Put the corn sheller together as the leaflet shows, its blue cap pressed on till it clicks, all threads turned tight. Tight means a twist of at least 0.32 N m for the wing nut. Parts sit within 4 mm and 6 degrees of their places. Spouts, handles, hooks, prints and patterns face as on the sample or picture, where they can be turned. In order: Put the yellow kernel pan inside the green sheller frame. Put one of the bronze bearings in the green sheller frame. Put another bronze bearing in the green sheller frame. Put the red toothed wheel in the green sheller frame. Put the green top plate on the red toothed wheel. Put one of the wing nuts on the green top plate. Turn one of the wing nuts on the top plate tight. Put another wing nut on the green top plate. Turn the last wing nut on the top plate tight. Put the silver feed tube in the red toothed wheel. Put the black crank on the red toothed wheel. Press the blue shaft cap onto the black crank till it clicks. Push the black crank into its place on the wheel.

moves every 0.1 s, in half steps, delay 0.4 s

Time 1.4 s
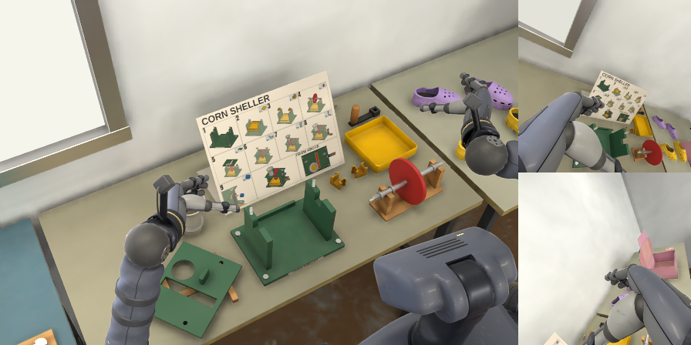C550 R601703478452540579579480558096t515488623i521606624m504606625r487607622l472604602e680712420 L482719422581537545556474421096t515512623i521394624m504394625r487393622l472396602e442767346

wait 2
Ri501500500r500489501l500498501
Ri502500500m501500500r500458494l502476507
Rm502500500r502436467l506446496
Rm502500500r503449447l507439468
Ri501500500r502476456l504462454
Rl502488463
Rl500500483
Rt500501500i500499500m500499500r500501495l501500494
R501500504497496497500t500509501i500488501m500491500
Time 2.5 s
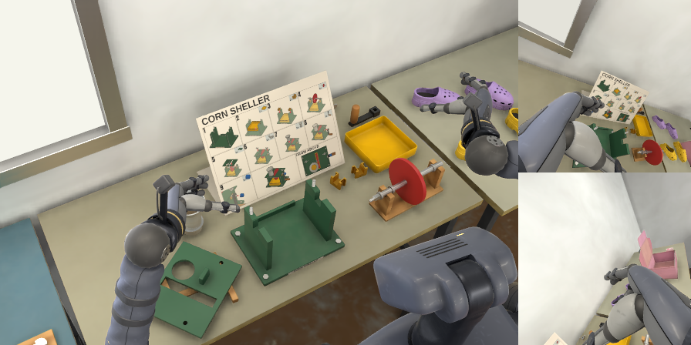C550 R601703478452540579579480558096t515488623i523606624m506606625r489543591l477551598e680712420 L482719422581537545556474421096t515512623i521394624m504394625r487393622l472396602e442767346

R503502512494488493500t500511501i500485501m500488500
R503504522491482490500t500515501i500487500m500488500r500500499
R506506533488476484500t500512500i500489500m500488500
R506506542487472482500t500513500i500488500m500488500
R505508544489470482500t500513500i500487500m500488500
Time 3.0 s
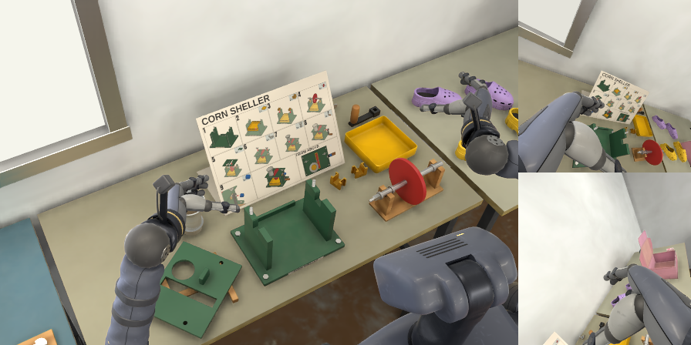C550 R601703479451542577577479560092t515493624i524598625m506601625r490540567l479539560e682713418 L482719422581537545556474421096t515512623i521394624m504394625r487393622l472396602e442767346

R503512547491470480500t500513500i500488500m500488500
R504516549491472480500t500511500i500489500m500488500
R504522550493472481500t500509500i500495500m500488500
R505528552495472481500t500503500i500496500m500495500
R505536552495472479500t500503500i500498500m500496500
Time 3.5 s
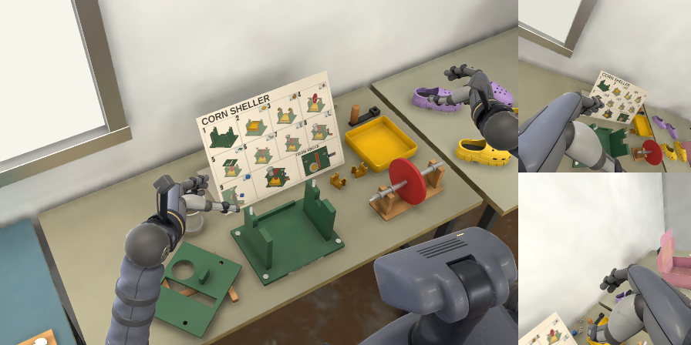C550 R602706487443556560559476577056t515511624i524580625m506584625r490540566l479539559e685717415 L482719422581537545556474421096t515512623i521394624m504394625r487393622l472396602e442767346

R505542552497472478500t500499500i500499500m500499500e494498508
R503550553499472478500t501511498i500494499m500493498r500500498l500500499
R502558551499472478500t500503500i500499500m500499500r500500499l500501500
R502572551499472478500t501510498i499495499m500495499r500500499l500500499
R502580551501472479500t499497501i500502501m500502501r500500501l500500501
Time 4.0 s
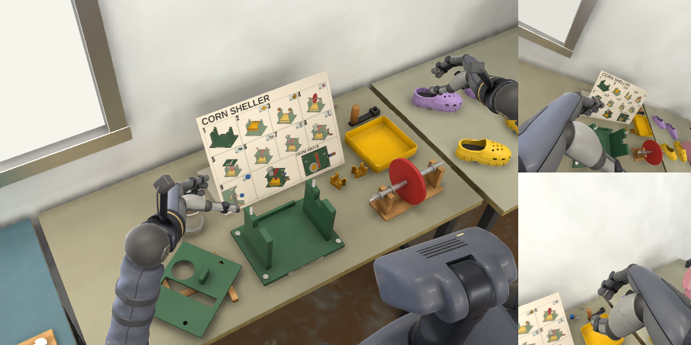C550 R603713500441571540530474592032t515522624i524569625m506570625r490540566l479539559e685719417 L482719422581537545556474421096t515512623i521394624m504394625r487393622l472396602e442767346

R503588547503474479500i500502500
R502592541503476481500
R502594534504478483500
R501596531504480484500t500499500e484520518
R500598527505484486500e484522518
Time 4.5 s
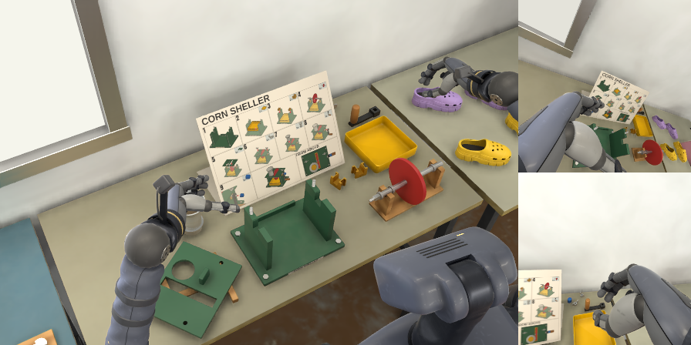C550 R604731514449583523499472596020t516530623i523565625m506565625r490540565l479539559e681720421 L482719422581537545556474421096t515512623i521394624m504394625r487393622l472396602e442767346

R501598522503484489500e482524519
R500600518503486489500
R500600518503488489500
R500598516504488491500
R501600512504488493500
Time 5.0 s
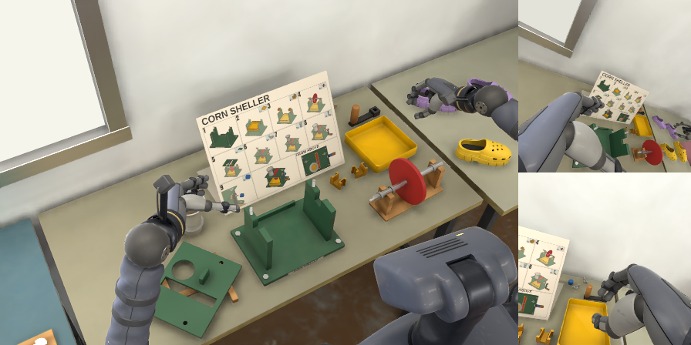C550 R604758524459589517475471592027t515525625i523568625m506568625r490540566l478539560e676726427 L482719422581537545556474421096t515512623i521394624m504394625r487393622l472396602e442767346

R500596508504490493500
R502590508502492493500
R501568506503494495500
R499544502501496498500e487520505
R500522502
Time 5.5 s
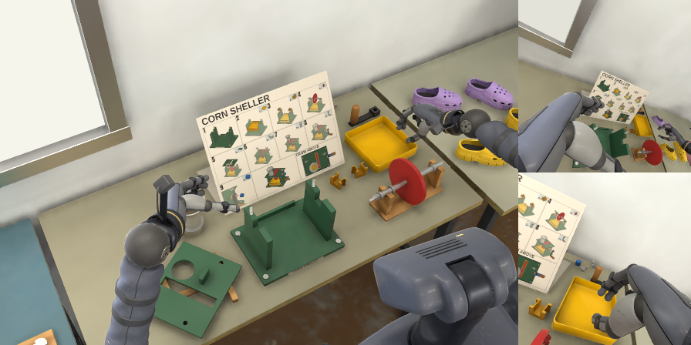C550 R605789528465593514460471587028t515525624i523568625m506568625r490540566l478539560e670740433 L482719422581537545556474421096t515512623i521394624m504394625r487393622l472396602e442767346

R500508500
hold
hold
R500500500
R502512500
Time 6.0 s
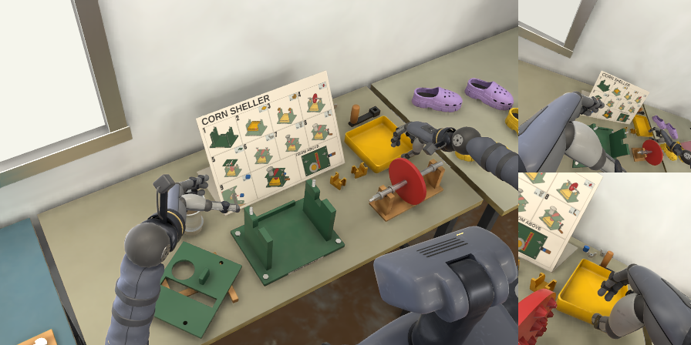C550 R605802530468593514455472585028t515525624i523568625m506568625r490540566l478539560e667745434 L482719422581537545556474421096t515512623i521394624m504394625r487393622l472396602e442767346

R504524499
R502534500
R502536500502498500500
R502532500
R500526500
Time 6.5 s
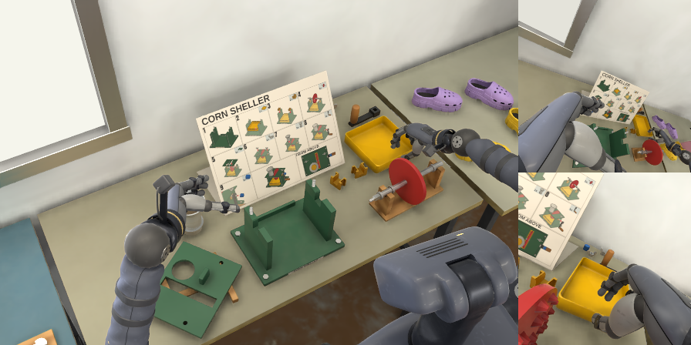C550 R605805529468593514455472585028t515525624i523568625m506568625r490540566l478539560e666747434 L482719422581537545556474421096t515512623i521394624m504394625r487393622l472396602e442767346

R500514498
R500504500
hold
Rt500505500i500497500m500496500
Rt500506500i500496500m500495500
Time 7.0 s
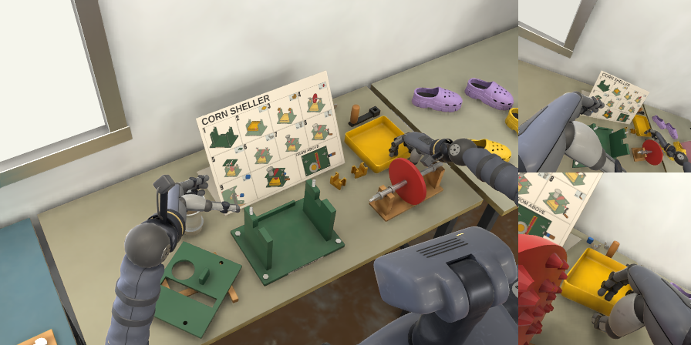C550 R605813529468593515455471584028t515525624i523568625m506568625r490540566l478539560e665752434 L482719422581537545556474421096t515512623i521394624m504394625r487393622l472396602e442767346

Rm500495500
Rt500505500i500496500m500495500
Rt500505500i500496500m500495500
Ri500496500m500495500
Rt500505500i500496500m500495500
Rt500505500i500496500m500495500
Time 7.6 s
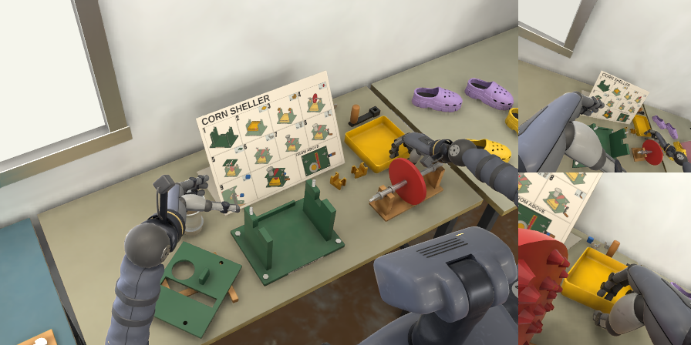C550 R605813530468593515455471584019t515530624i523565625m506563625r490540566l478539560e664752434 L482719422581537545556474421096t515512623i521394624m504394625r487393622l472396602e442767346

Rt500505500i500496500m500494500
Rt500505500i500496500m500494500
Rt500500499i500496500m500499499
Rt500500499i500495500
Ri500495500
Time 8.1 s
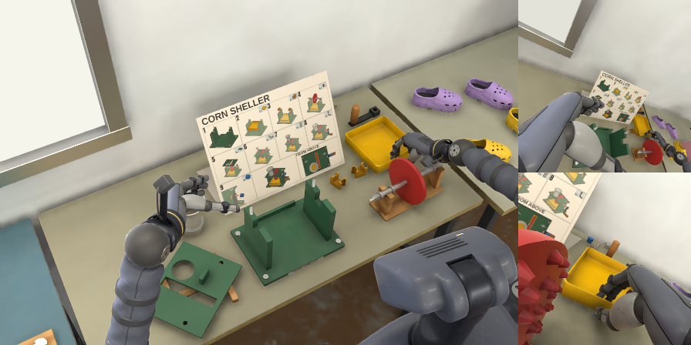C550 R605813530468593515455471584004t515538625i523558625m506555626r490540566l478539560e664752434 L482719422581537545556474421096t515512623i521394624m504394625r487393622l472396602e442767346

Rt501512497i499497499m500494498r500500499
Rt503528489i497490495m499486494r500500497l501500498
R500498500t505541478i496483491m498480489
R500488500t506542475i496480489m498478486r500500497l501500497
R500476500500502500500r500500497l501500497
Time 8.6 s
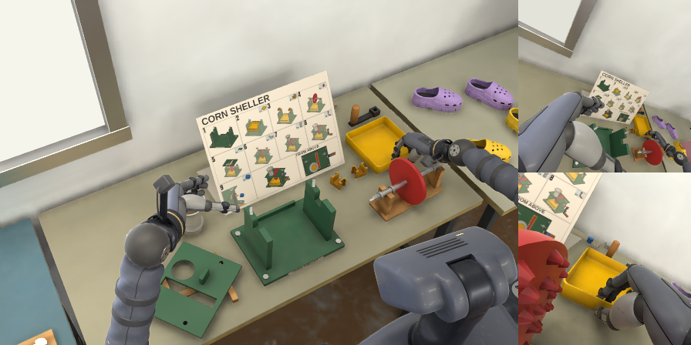C550 R605813530468593515455471584001t515537624i524553626m506554625r490540566l478539560e664752434 L482719422581537545556474421096t515512623i521394624m504394625r487393622l472396602e442767346

R500462500i500478488
R500452498t505539476r500500497l500500498
R500456498500500500500r500500497l500500498e509470502
R500470500
R500484500r500501497l500501498
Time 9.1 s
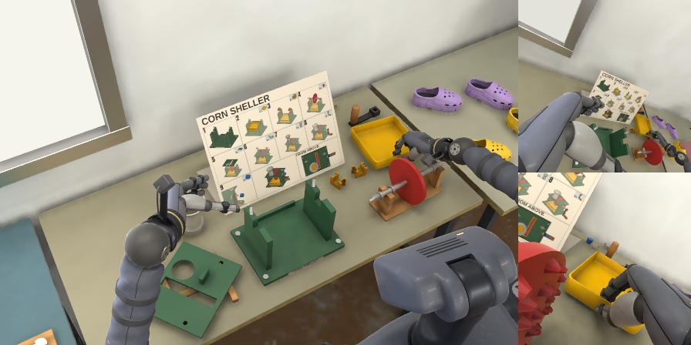C550 R605811530468594515455471585000t516542624i521555626m506552625r490540562l479539557e665751434 L482719422581537545556474421096t515512623i521394624m504394625r487393622l472396602e442767346

hold
hold
R500498500500500500500t503538476r500501499l500501499
hold
R498496499
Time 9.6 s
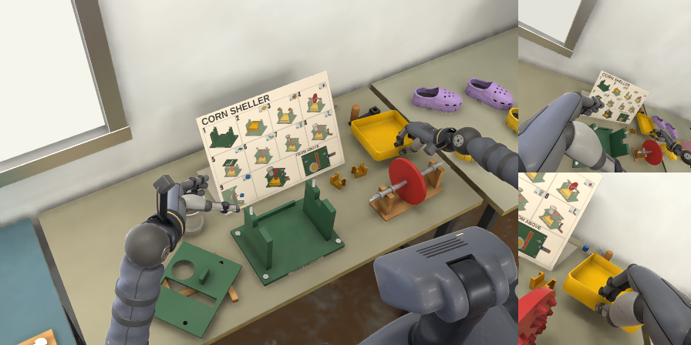C550 R605802529468594515455472585000t517542624i523555626m506552625r490540559l479539553e667745434 L482719422581537545556474421096t515512623i521394624m504394625r487393622l472396602e442767346

R498486499t503538477m498478486r499501499l500501499
R497470497
R493444489
R488420484502498501500
R480406476e522450488
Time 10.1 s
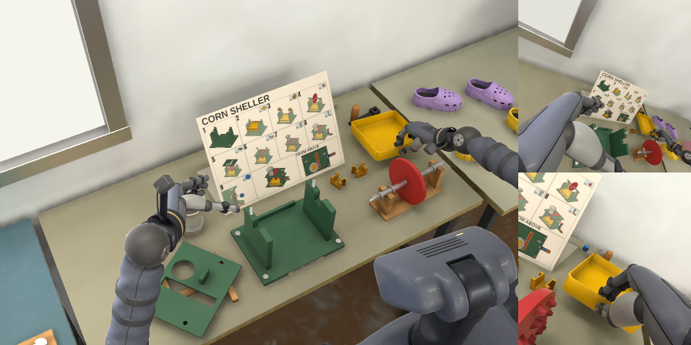C550 R605802529468594514455472585000t517542624i523555626m506552625r490541557l478541552e667745434 L482719422581537545556474421096t515512623i521394624m504394625r487393622l472396602e442767346

R473404467502498500500
R465408457502498500500
R459416450502498501500
R451426442502496501500t502538477m498478485r500501500
R445434437502496500500
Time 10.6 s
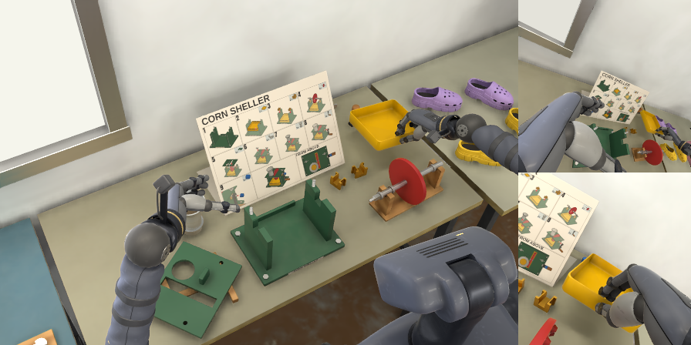C550 R602785526468593515455471584000t517542624i523555626m506552626r490542556l478542551e671736432 L482719422581537545556474421096t515512623i521394624m504394625r487393622l472396602e442767346

R440444430502498500500
R437450427502498501500e501474496
R434460425502496501500
R434468424502496501500
R433476420502498501500t502537478
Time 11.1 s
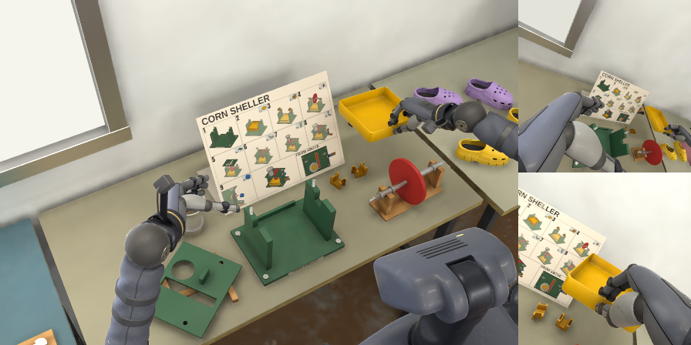C550 R590763512468593516453469583000t516542624i523555625m506553626r490543556l478542551e675726428 L482719422581537545556474421096t515512623i521394624m504394625r487393622l472396602e442767346

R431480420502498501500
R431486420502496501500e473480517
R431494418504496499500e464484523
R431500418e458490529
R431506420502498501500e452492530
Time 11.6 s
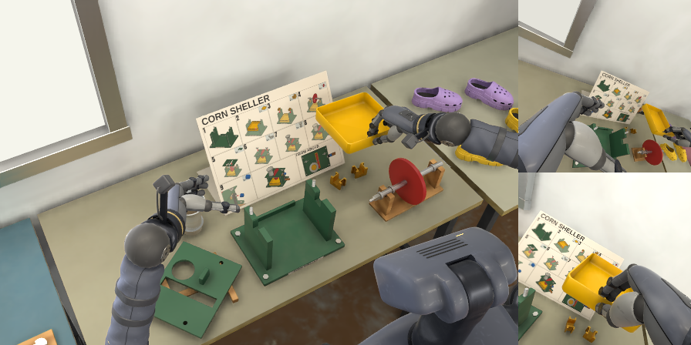C550 R572753491467593518451467581000t516542624i523555625m506553626r490543556l478542551e674722429 L482719422581537545556474421096t515512623i521394624m504394625r487393622l472396602e442767346

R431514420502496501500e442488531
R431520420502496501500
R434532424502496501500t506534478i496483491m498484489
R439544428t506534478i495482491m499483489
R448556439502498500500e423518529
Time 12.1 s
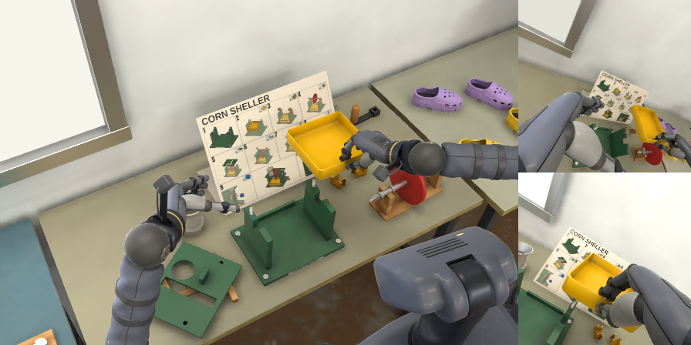C550 R553752469466592520449465579000t516542624i523555625m506553626r490543556l478542551e663718435 L482719422581537545556474421096t515512623i521394624m504394625r487393622l472396602e442767346

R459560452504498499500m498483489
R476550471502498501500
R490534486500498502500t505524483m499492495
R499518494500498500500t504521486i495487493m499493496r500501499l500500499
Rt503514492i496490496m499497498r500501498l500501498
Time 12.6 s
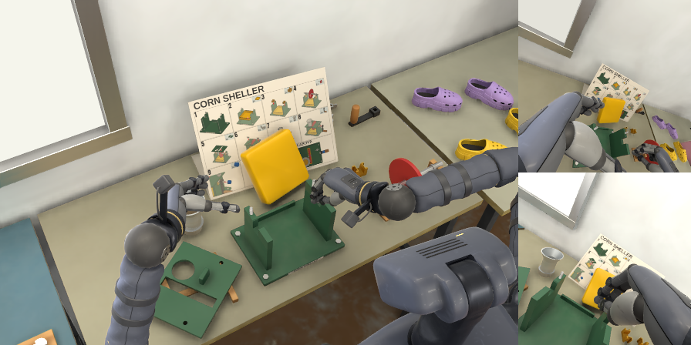C550 R536762449465591521447462576000t516552620i525552624m505544622r490543556l478542551e643720444 L482719422581537545556474421096t515512623i521394624m504394625r487393622l472396602e442767346

Rt503507497i498494498m499501500r500501498
Rt502499501i500497500m499505502r500501498l500501498
Rt501495503i500499501m499506503
Rt501488505i500506503m499504500
Rt501473508i500524504m499497489r500500501
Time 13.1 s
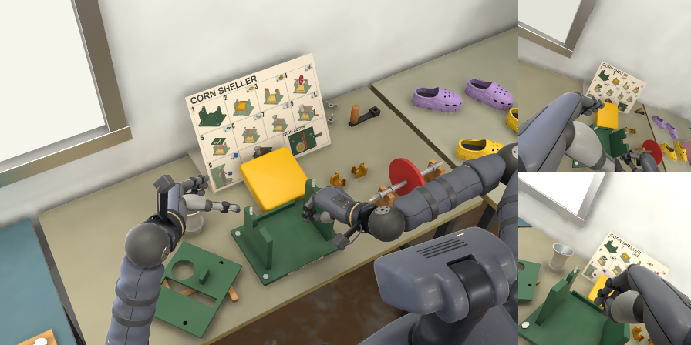C550 R532770444464591522446461575000t516557618i524549624m505540619r490544555l478542550e637725447 L482719422581537545556474421096t515512623i521394624m504394625r487393622l472396602e442767346

Rt499453507i495543501m500496470r500498504l501498502
Rt498446504i495544498m500501461r500497506l502496505
Rt500460498i495530496m501506468r500498507l501497509
Rt500472495i496518495m501505486r500499505l501498507
Rt501485496i495508497m501502495
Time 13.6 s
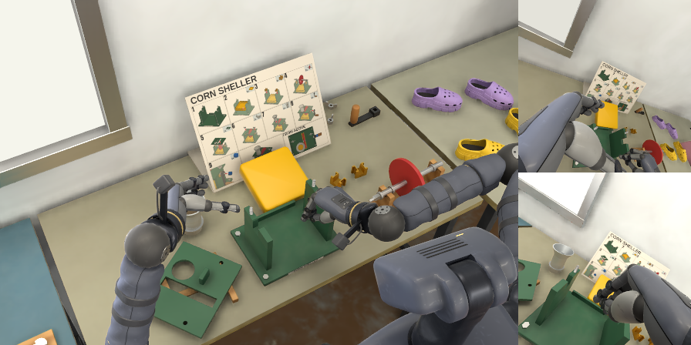C550 R532770444464591521446461575000t517543625i526564629m505541613r490544554l477543548e637725446 L482719422581537545556474421096t515512623i521394624m504394625r487393622l472396602e442767346

Rr500500502l500500502
Rr500500502l500500502
Rt500499500r500500502 Li499500500m500504500
Ri499500500r500500502 Li498500500m500524497r500516501l500505502
Rm501499500l500500501 Li496500500m501551480r500543492l502529507
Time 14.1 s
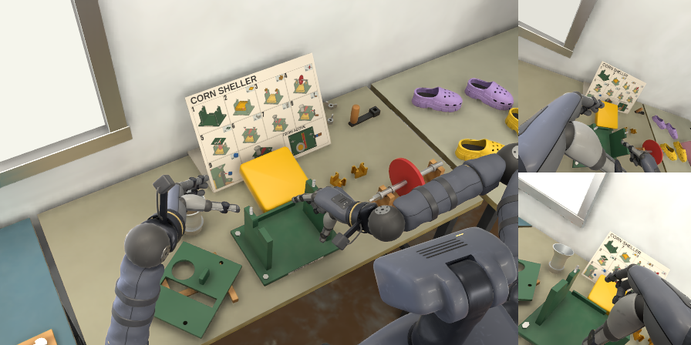C550 R532770444465591521446461575069t515490624i519604624m505544575r490541562l479539557e637725446 L482719422581537545556474421096t515512623i521394624m504394625r487393622l472396602e442767346

Rt500501500r500499501 Li495500500m502555456r502562465l506558491
Rr500499501 Lm502535456r503549448l507559463
Lm501512473l505533455
Lm501503492r501504480l501507466
Lm500501495r500500495l500500489
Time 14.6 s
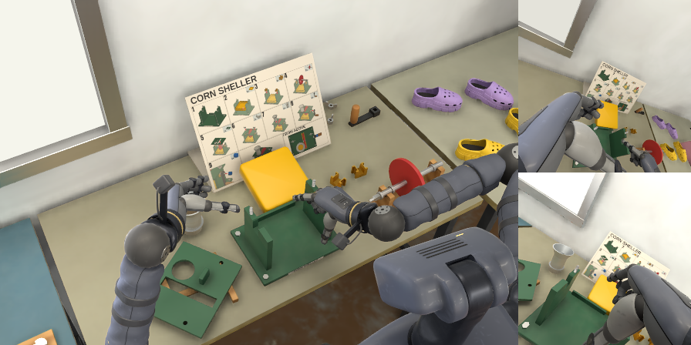C550 R532770444465591521446461575073t516487623i516606624m506544574r490541565l478539559e637725446 L482719422581537545556474421083t515512623i518395624m505433615r487424619l473414608e442767346

Rt500506502i500498501 Lt500498501i500502501r500499495l500500495
R499492506496504501500t499511502i499490502 L502506508498498500500t500490501i500511501
R498484517488508503500i500489501 L504516517496496499500t500488501
R498478535481514507500t500505500 L507530537493494498500t500494502i500503501
R501476553475518508500t500503500i500501499e515486494 L510546557489490498500t500484503i500513502m500500498r500500498l501500498
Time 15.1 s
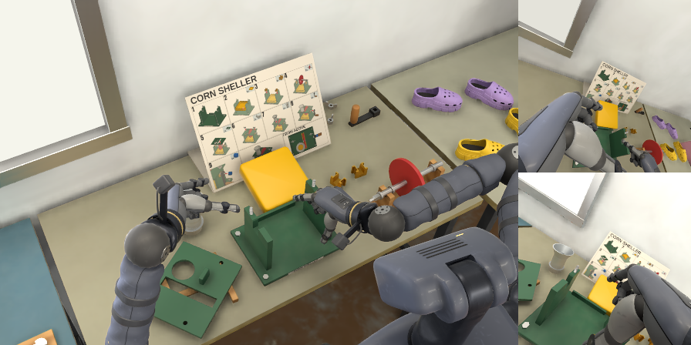C550 R532770444465591521446461575072t515488623i516606624m507543574r490540566l478539560e637725446 L482719422581537545556474421071t515512623i515396624m506457577r490461570l479461562e442767346

R499478564472518511500t500501500i500501500 L511558571485484498500t500501500i500502500m501500500r499500500l501500500
R499482570472518513500t500509501i500491501m500500499r500500499l501500499 L515564579484482496500i500499498m500500501r500500501
R499490572472520513500t500501500i500499500m499500500r500500501l501500500 L516564581482482494500t500507498i500494498m500500501r500500501l500500501
R499494572472520513500t500508501i500493501m500500499r500500499 L514564581482480494500t500500499
R499496572472518513500t501524498i501478499m500500497r500501498l500501498e502504500 L514564581482480494500
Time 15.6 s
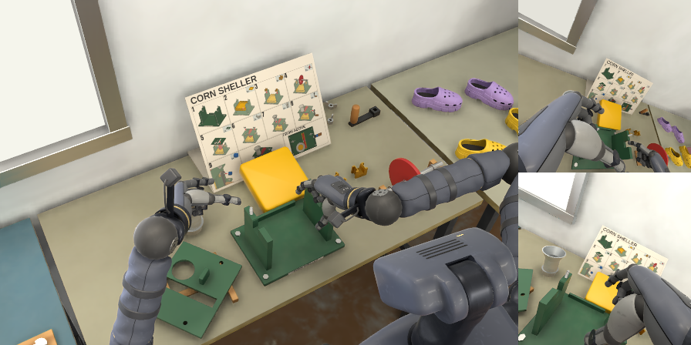C550 R532766451463592513455470584055t515499625i515595625m507543574r490540566l478539560e639723446 L483726430579539547559469426053t515500626i515407627m506456574r490460566l479461559e443768349

R499500572473518515500t500501500i500499500m500500501r500501500l500501500 L514562581482480492500i500503500
R501504572475518516500t500491499i500508499m500500501r500500501l500500501 L514562583481480490500t501482501i501520500m500500498r500500498l500500498
R501508572475518516500i499515499m500500502 L516562583481478490500t500497500i500504500m500500499r500500499l501500500
R501510572475520516500 L516562583482478492500t500502500i500495500m500500501r500500501l501500500
R500514568476520518500 L514564581483480490500t499508499m500500501r500500501l500500501
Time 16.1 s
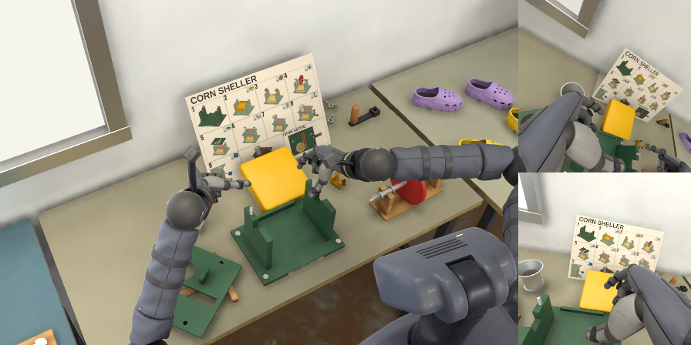C550 R531763470452588495474491596039t515510626i515584627m506543573r490540565l479539559e642725445 L487744452573544553569454443053t515500625i515407625m506456574r490460566l479461560e449772361

R498516566476520518500e486516503 L512564582485480489500
R499520564476520518500 L513566579485480489500
R501524562478520518500 L513566577485482489500
R500528560478520518500 L513570577487482489500
R500532558478522520500 L511568571489484490500
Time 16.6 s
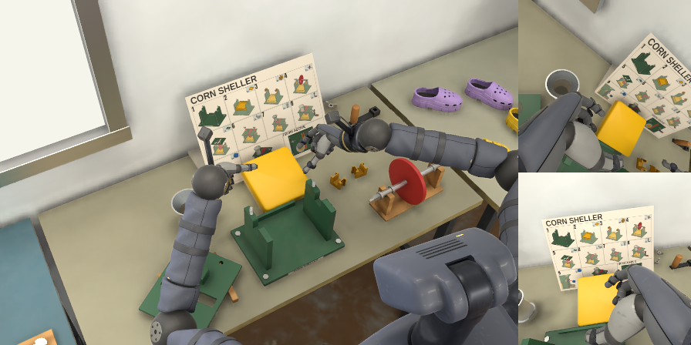C550 R530765490437576485491512599051t515501625i515592626m506543574r490540566l479539560e640731446 L491762475567547558572440466049t515497625i515410626m506456574r490460566l479461559e461773377

R499540554478522520500 L509564562491486490500
R500546549478522520500 L507550544494490493500
R501552545480522517500 L505532528497494497500
R501558537481522517500 L501514514498496499500
R499562529481522517500
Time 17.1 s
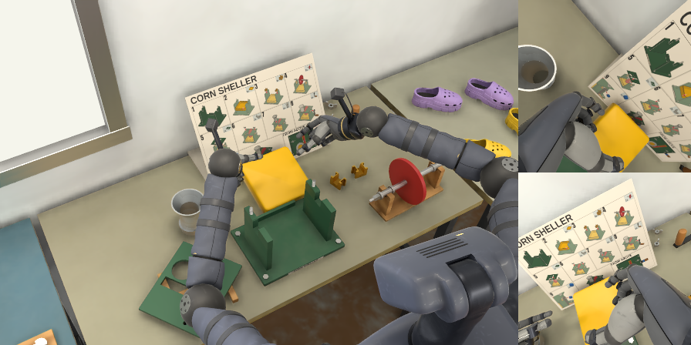C550 R530771507422560483506535594052t515501625i515592626m506543574r490540566l479539560e634738447 L494781497562549562570429486051t515498625i515408626m506456574r490460566l478461560e475772390

R501554520487518514500e486528495
R498536511492512508500
R499518506
R500506500
hold
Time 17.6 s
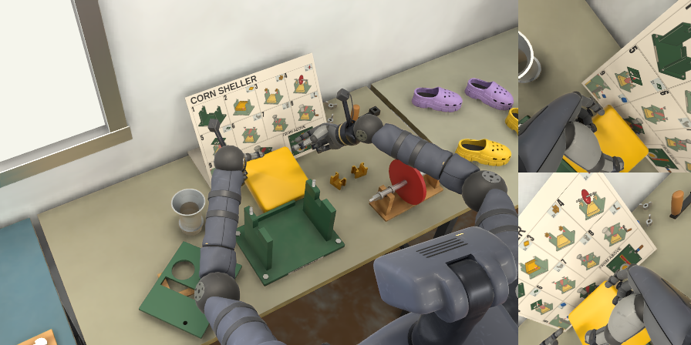C550 R529786519410542490516554582052t515501625i515592626m506543574r490540566l479539560e627749447 L495789504560549563568427493051t515498625i515408626m506456574r490460566l478461560e481770394

hold
R499510502 L500510502
R497520505 L499522504
R495530505500500502500 L498530507500500498500
R497534505 L498534509
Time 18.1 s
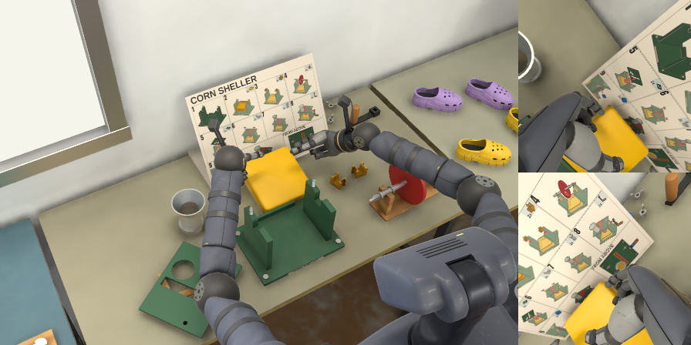C550 R529791520408539493518558579052t515501625i515592626m506543574r490540566l479539560e625751446 L495789504560549563568427493051t515498625i515408626m506456574r490460566l478461560e481770394

R497534505 L500534508502500500500
R495528505500502500500 L500532508
R492518502 L501520506
R491510496 L505506505
R493502496 L509502504
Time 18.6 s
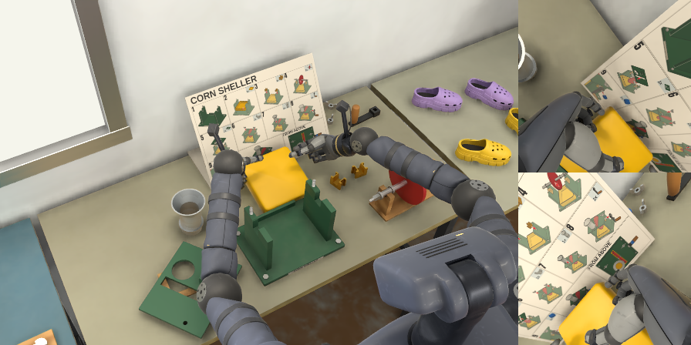C550 R528797521408538493518558579052t515501625i515592626m506543574r490540566l479539560e623755446 L495795506560549563567426493051t515498625i515408626m506456574r490460566l478461560e482771394

R492500494 L512498505
R493498496 L509498504
R493500498 L507500502
hold
R495500497i501498500
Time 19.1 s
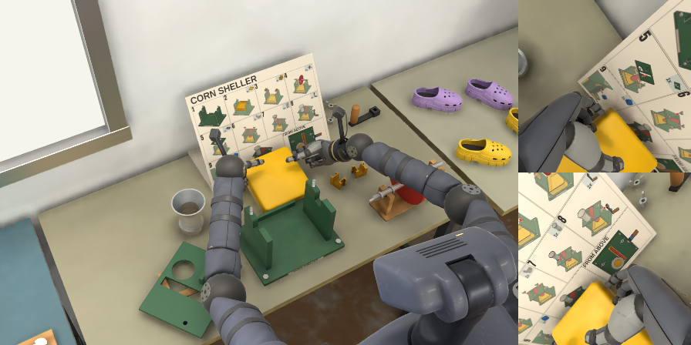C550 R526801522408538494519558579052t515501625i515592626m506543574r490540566l479539560e619757445 L496799507560548564567426492051t515498625i515408626m506456574r490460566l478461560e484772395

Li499503500
Li499504500
Ri501497501 L505500503
R493500496 L507500504i500504500
R490498494i500496501 L509500504i500505501
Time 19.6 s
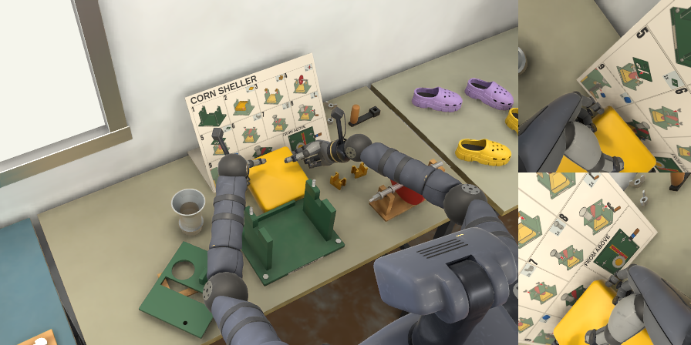C550 R526801521408538494519558579053t515501625i515594625m506543574r490540566l479539560e619757445 L497799508560549564567426493052t515498625i515406625m506456574r490460566l478461560e485772396

R490494494 L509494504i501506501
R490488494i500494501 L509488502
R492478494 L509480502i501508501
R494470493i501492501 L508472500
R494468491i501491501e507480504 L508466500i501509502
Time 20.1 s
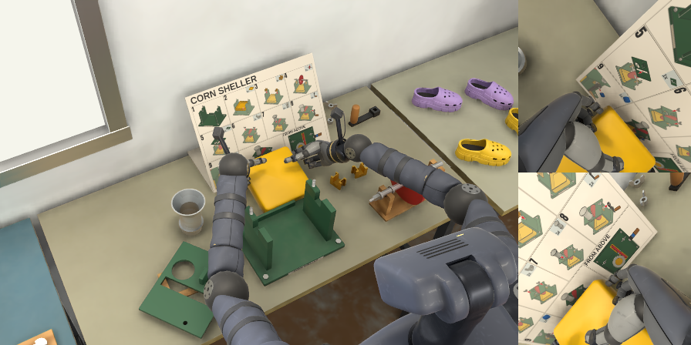C550 R525801521408539495520558579053t515501625i514595625m506543574r490540566l479539560e619757445 L497799508559549564568427493053t515498625i514404624m506456574r490460566l478461560e485771396

R494468491i501490501 L508466498i501510502
R495466487i501490501 L511466495e490490500
R496462484 L513464493i501511501
R499460480i501490501 L516460488i501511501
R501460477i501490501 L519460485i501511501
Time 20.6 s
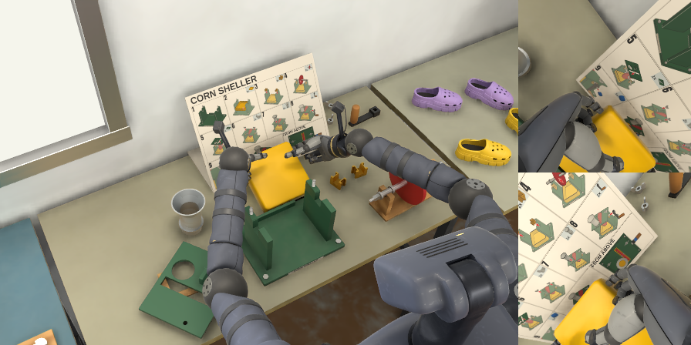C550 R526795521408539495520558579054t515501625i515595625m506543574r490540566l479539560e621754446 L497793508559549564568427493053t515498625i515404625m506456574r490460566l478461560e485770397

R500462475i501489502 L519460485
R498464476 L518462487
R497472480 L514472490i501511501
R494480485i501488501 L513480495
Ri501488501
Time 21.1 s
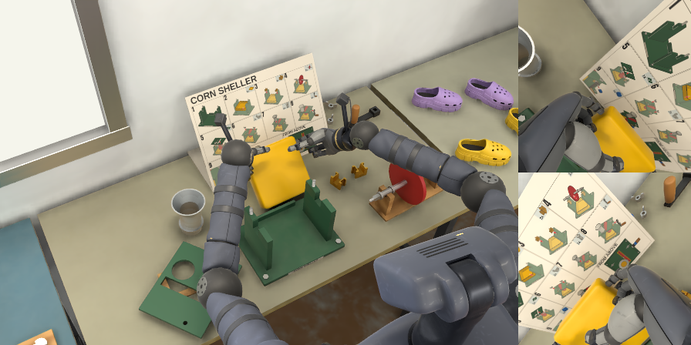C550 R528785518408539496520557579053t515501625i515594625m506543574r490540566l479539560e627749447 L499784504559549564568427494052t515498625i515407625m506456574r490460566l478461560e482768396

R490496492
R490498492
Li500512501
Ri501488500
hold
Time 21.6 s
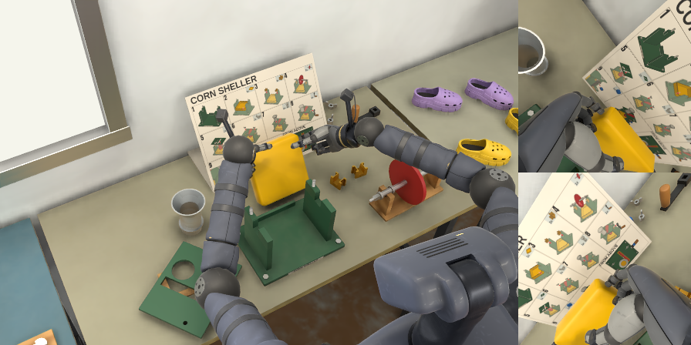C550 R529780515408539496520557579052t515501625i515593626m506543574r490540566l479539560e631746447 L500779502559549564568427494052t515498625i515407625m506456574r490460566l478461560e481768396

Ri500489500
hold
hold
Li501513501
Ri501491501
